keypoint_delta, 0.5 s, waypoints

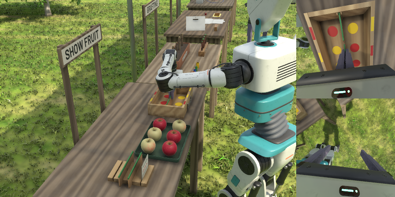R 624 599 1928, 0 100 0, 82 0 57, 128. L 97 869 1743, 0 100 0, -96 0 28, 3. Base. Camera 926, -2 45 89, 100 4 0

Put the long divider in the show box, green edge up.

R500500500 L500502500473500508527500492
